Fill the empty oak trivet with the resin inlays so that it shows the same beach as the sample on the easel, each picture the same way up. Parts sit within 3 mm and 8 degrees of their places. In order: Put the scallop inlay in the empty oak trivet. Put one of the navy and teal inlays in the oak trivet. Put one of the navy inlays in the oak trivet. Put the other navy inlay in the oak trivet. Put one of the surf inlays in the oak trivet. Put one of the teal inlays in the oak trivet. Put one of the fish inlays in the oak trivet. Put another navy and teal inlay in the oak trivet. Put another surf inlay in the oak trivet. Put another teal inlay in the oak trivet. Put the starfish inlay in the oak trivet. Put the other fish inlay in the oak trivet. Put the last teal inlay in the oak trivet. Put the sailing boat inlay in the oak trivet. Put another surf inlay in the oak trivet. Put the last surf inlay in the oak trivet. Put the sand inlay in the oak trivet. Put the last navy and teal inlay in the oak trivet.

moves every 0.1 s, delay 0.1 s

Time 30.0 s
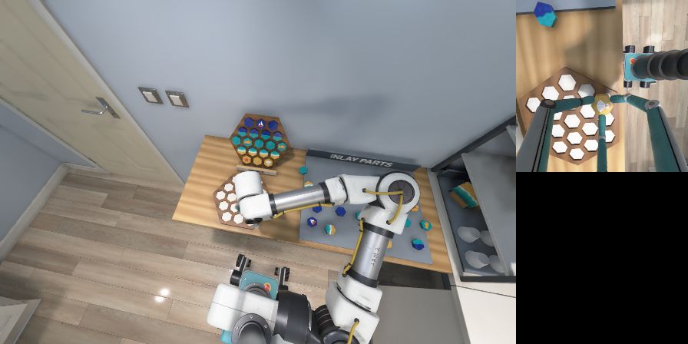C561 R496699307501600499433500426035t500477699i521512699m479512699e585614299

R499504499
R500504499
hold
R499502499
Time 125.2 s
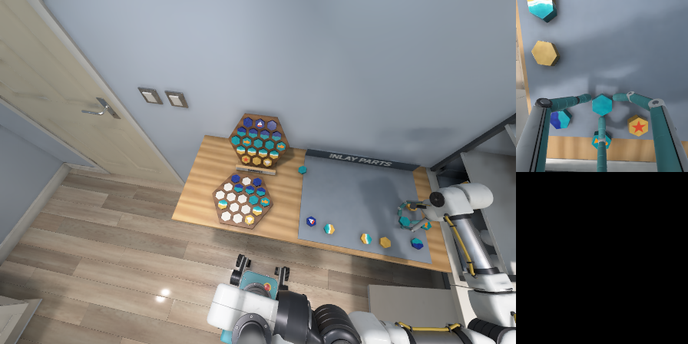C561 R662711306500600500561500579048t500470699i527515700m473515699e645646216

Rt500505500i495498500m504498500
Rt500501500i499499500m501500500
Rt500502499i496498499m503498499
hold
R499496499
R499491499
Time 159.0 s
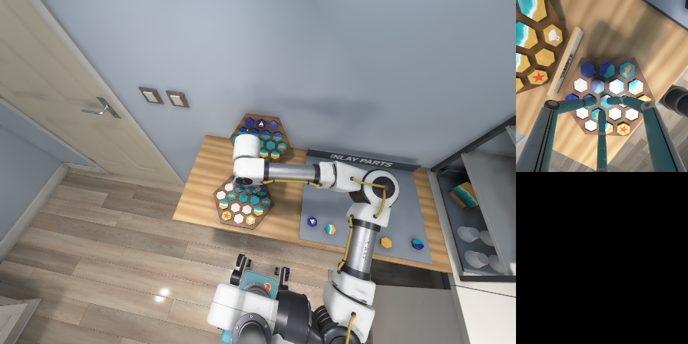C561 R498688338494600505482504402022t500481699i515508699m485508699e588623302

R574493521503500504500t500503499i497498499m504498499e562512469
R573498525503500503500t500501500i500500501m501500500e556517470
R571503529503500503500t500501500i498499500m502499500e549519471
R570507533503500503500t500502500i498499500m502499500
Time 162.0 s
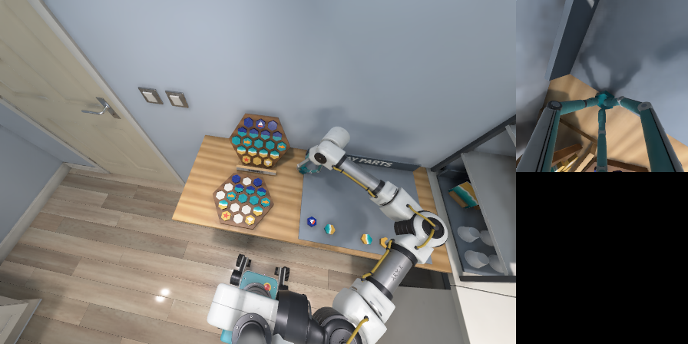C561 R559709370482597516481512402013t500485700i509505698m488507700e622646282

R505495494i505504502
R502490496t500498500i507505502m498501500
R500484499499501498500t500493500i513508502m493504500
R499481499497501496500t500487500i513507500m489507500
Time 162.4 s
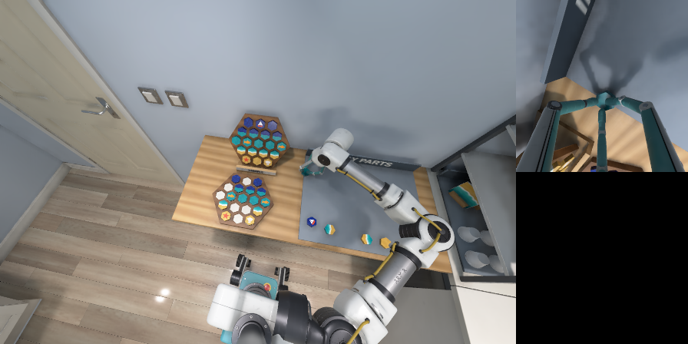C561 R561708368482597516482512402018t500485700i514508700m487507700e624645279

R498480499494502494500t500484500i512507500m486508500
R498482499492503492500t500487500i508505499m488507500
R499484499491504490500
R499487499491503489500
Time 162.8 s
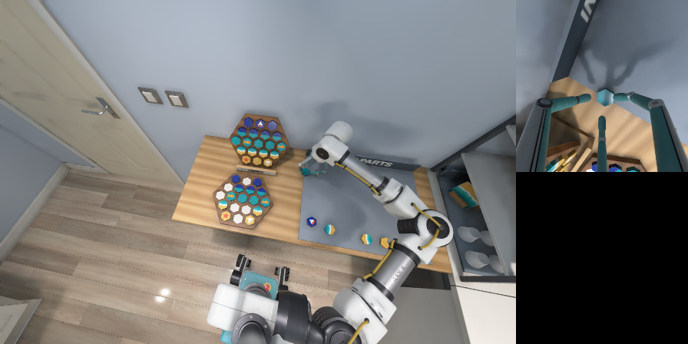C561 R561701367489599509480507402055t500466700i529517700m471517700e618639285

R499493499492503491500i501500500
R499499498494502493500
R499502498
R499502499
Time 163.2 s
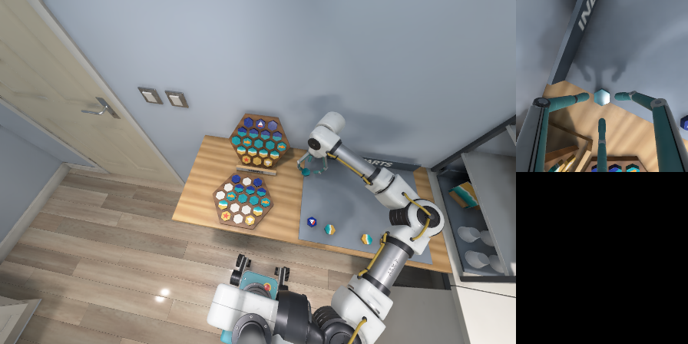C561 R562699366498600501477501403058t500464700i531518699m469518700e614636289

R499502499
R499502499500500499500
R499502499
hold
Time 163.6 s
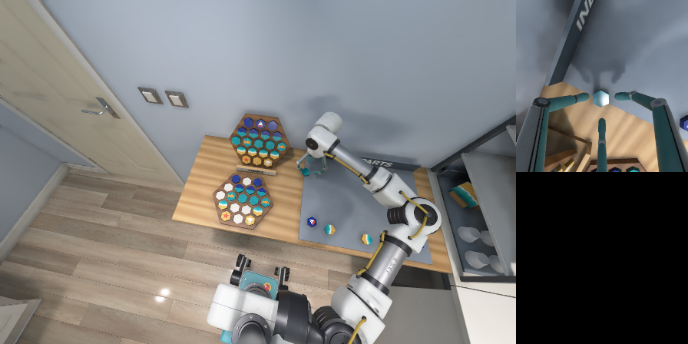C561 R563701366500600500477500403058t500464700i531518700m469518700e613637289

hold
hold
R497511500e500505501
R496522501e499509503
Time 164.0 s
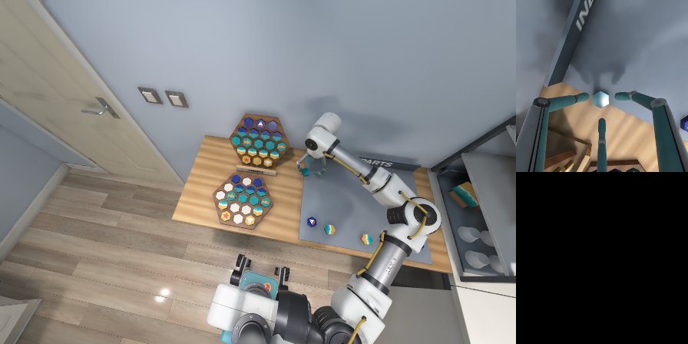C561 R563702366500600500477501403058t500464700i531518700m469518700e613637289

R496527501
R497522501t500503500i498499500m503498500
R498514500500500500500t500506500i496498500m505497500
R498509499i496497500
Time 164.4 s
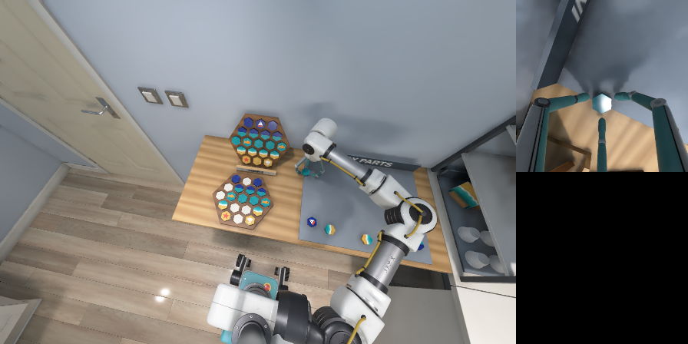C561 R562710367500600500477500403053t500468700i529517700m472516700e613640290

Rt500506500i496497500m505497500
Rt500506500i496497500m505497500
R499500499t500506500i495498500m505497500
R499499499t500502499i498499499m503498499
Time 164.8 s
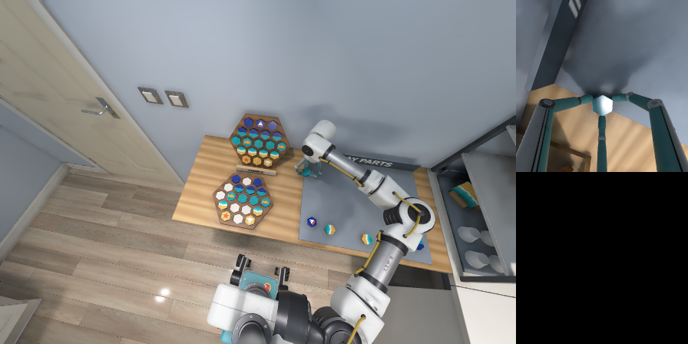C561 R562711367500600500477500403044t500473700i526514700m475514700e613641290

Rt500503499i496498499m505497498
hold
R499496499
R499491499t500503499
R496480498
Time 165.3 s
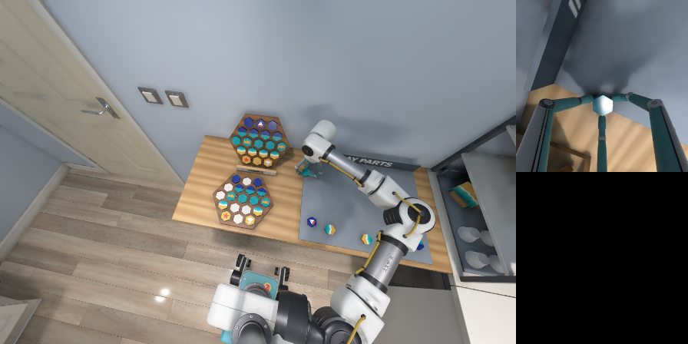C561 R562711367500600500477500403043t500473700i525514700m476514700e613641290

R492467495
R481458488e495479500
R466454479500499500500e493475500
R451458471e490475502
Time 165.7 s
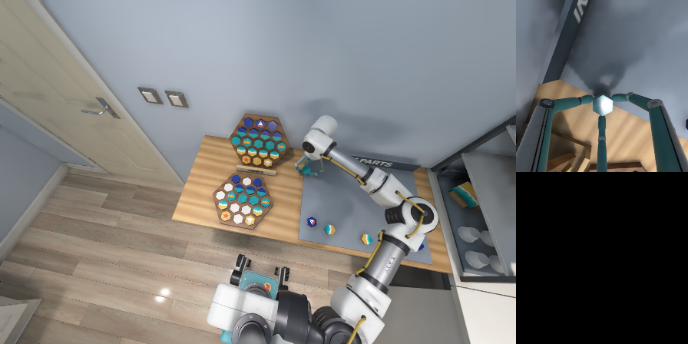C561 R558701365500600500477500403043t500474699i525514700m476514700e611635290

R440465466499498500500e484478507
R434475465
R430483466499498500500
R427489468
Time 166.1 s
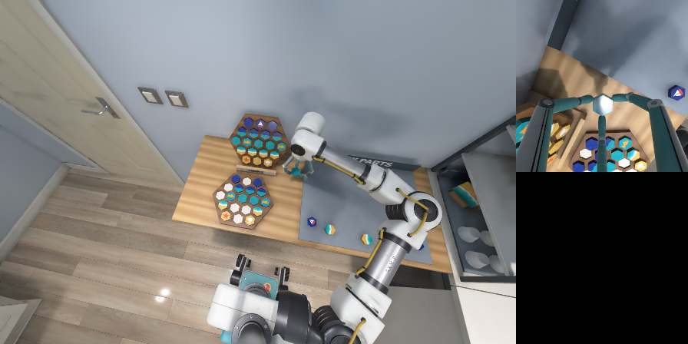C561 R542690355500600500478500402043t500474699i525514700m476514700e607629292

R426494470500499501500e466490519
R424498473500499501500e461490520
R424501476500498501500e456491522
R423504479i496497499m504500500e450494523
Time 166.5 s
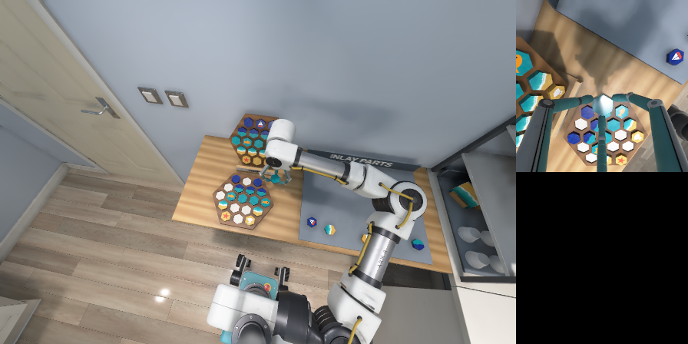C561 R515688344500600500480500402042t500474699i526515700m476513699e591623300

R422507482e446498522
R422510486500499501500e442500521
R422512488500498501500e440505519
R423515491e437507516
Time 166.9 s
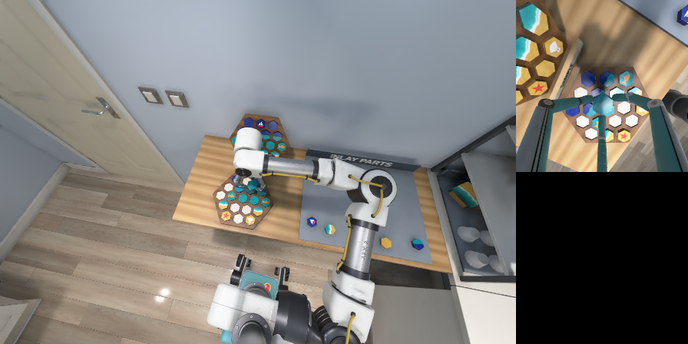C561 R492690339500600500481500402042t500474699i526514700m477514700e577623306

R425518493e437509513
R433519495500499501500e442510509
R446518498
R464514499
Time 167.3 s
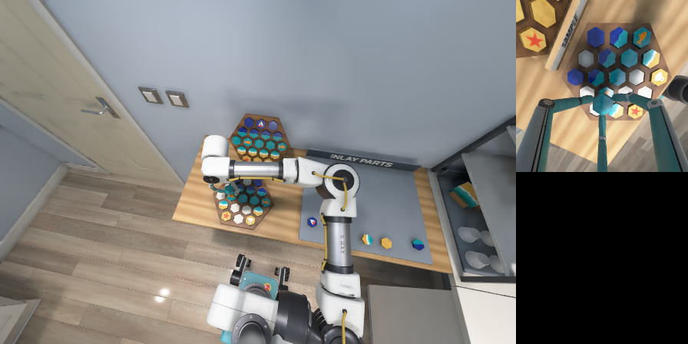C561 R465697336500600499483499401042t500474699i526514700m477514700e552625310

R481510500501499500500i495497499m503499499
R493507499t500502500m503498499
R498505499
R500503499500500501500
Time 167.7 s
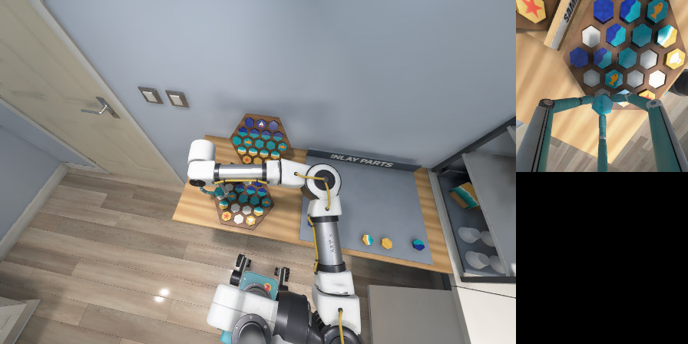C561 R459700336500600500484500401039t500475699i523513699m478514700e547627311

R500502499
hold
R500500499
R500500499
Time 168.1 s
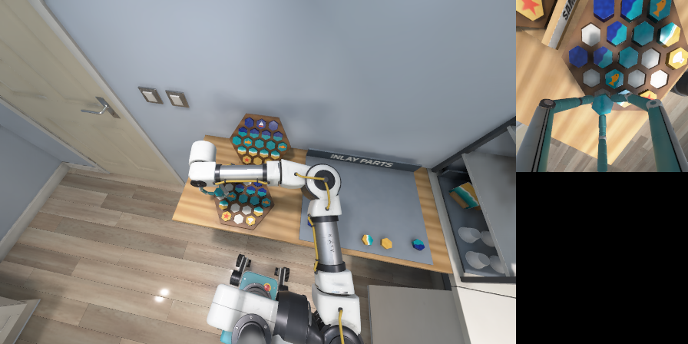C561 R459701336499600499484499401039t500475699i523513699m478514700e548628311

hold
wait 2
R499501499500493499500m502497499
R499504499500486499500
R499510499500480499500
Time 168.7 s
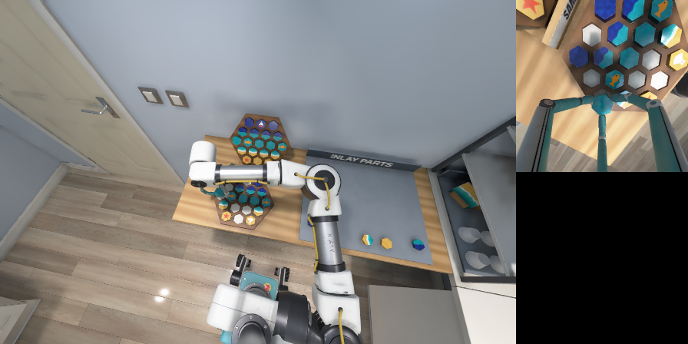C561 R459702336499600499488499401039t500475699i523513699m478513699e548628311

R499514500500480499500
R499515499500485499500
R499513499e498505501
R499511499e500502500
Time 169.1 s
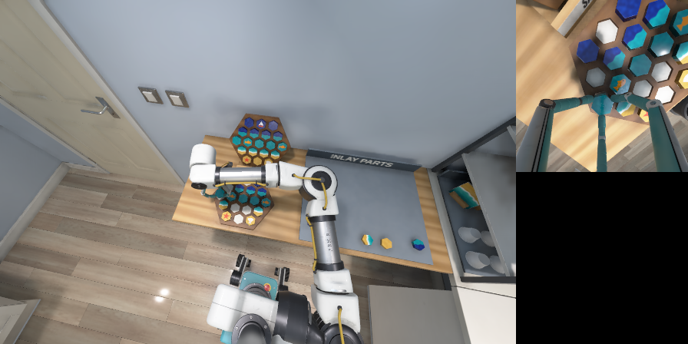C561 R459706336501600499509499400039t500475699i523513699m478513699e547632312

R500509499i498499499m502499499e499504501
R500506499t500501500i499500500m501500500e501505501
R500504499500503500500t500499500i501500500m499500500
R500501499500515500500t500498500i501500500m499500500
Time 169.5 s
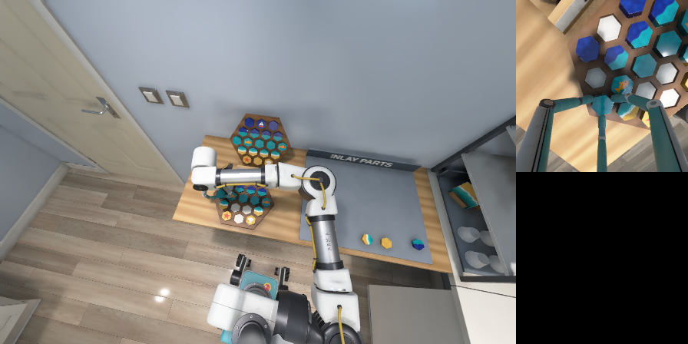C561 R459710336501600499510499400039t500475700i523513699m477513699e547633312

R500500499500527500500t500498500i503501500m498501500
R500500499500526500500t500497500i503502500m498501500
Rt500496500i505504501m496502500
Ri505504501
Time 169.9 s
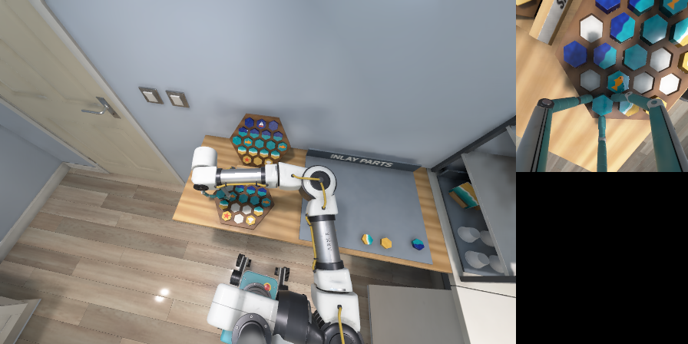C561 R459710336501600499483499401047t500470700i526514699m474515700e547633312

Rt500498500i503502500
Ri499500500
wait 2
R500495499
R500490499
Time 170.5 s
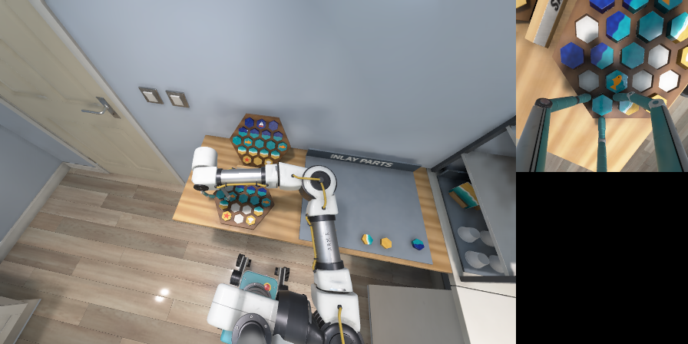C561 R459710336501600499482499402051t500468700i527516700m472516700e547633312

R499482499e498490498
R499476499t500499500i501501500e499487497
R499473499e499484496
R500474499m500501500e498488497
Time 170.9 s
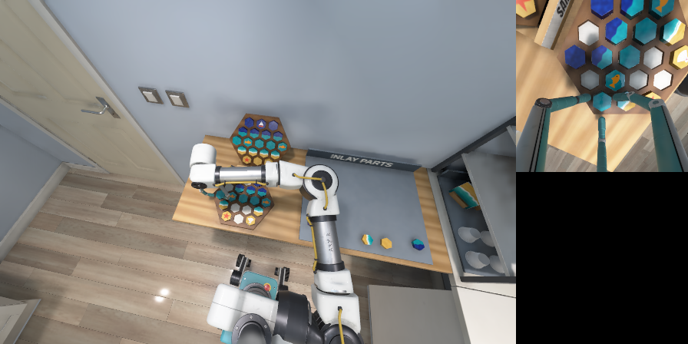C561 R459704336501600499483499402051t500468700i528516700m472516700e547630311

R500482499
hold
hold
hold
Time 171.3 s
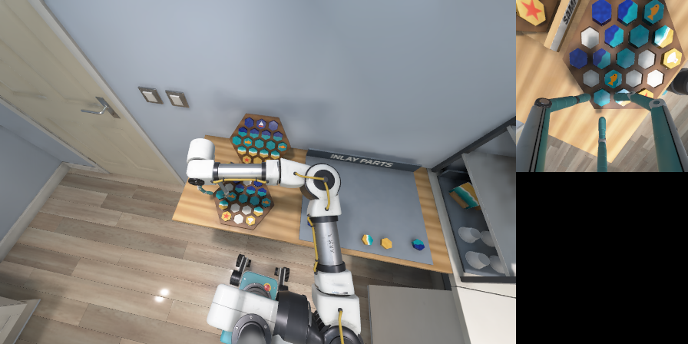C561 R459699335501600499483499402052t500468700i528516700m472516700e547626310

hold
R500499500
R500499501 B498501500
R501499503 B496501500
R502499505 B494501500
R503499507 B492502500
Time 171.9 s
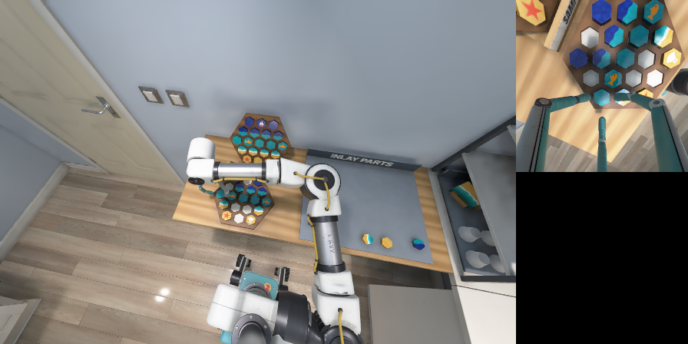C561 R459699336501600499483499402052t500468700i528516700m472516700e547626311

R505499510 B490502499
R504499511 B488503499
R505499513 B487503499
R506500514 B486503499
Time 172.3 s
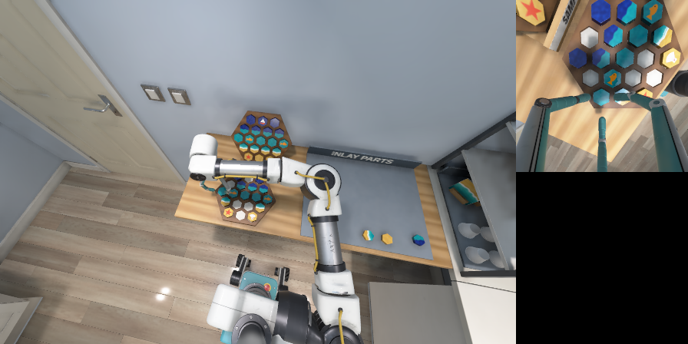C561 R461698340501600499483499402052t500468700i528516700m472516700e547627311

R506500516 B485503499
R507500516 B484503500
R507499516 B484503500
R507499517 B484503499
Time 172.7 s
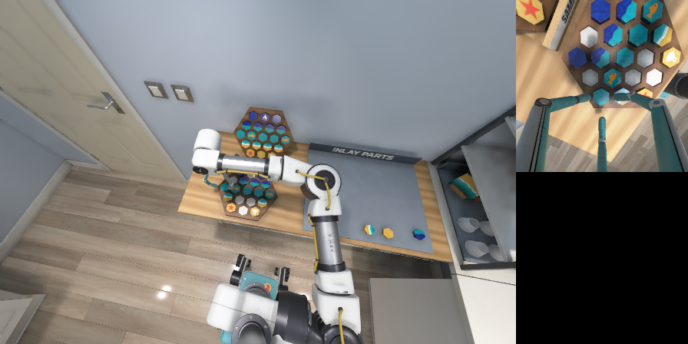C561 R463699345500600499482499402052t500468700i528516700m472516700e548628312

R508499517e500500500 B483504499
R508499517501499500500 B484504499
R506499515 B485503499
R506499515 B486503499
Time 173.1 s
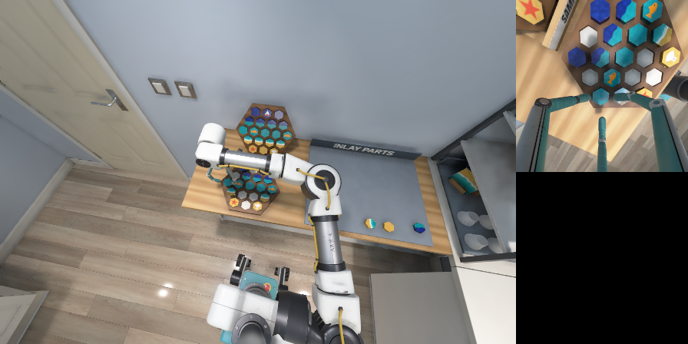C561 R466699352500600499483499401052t500468700i528516700m472516700e549629312

R506500514 B487502499
R506499512 B488502499
R505499510 B490502500
R504499508 B492502500
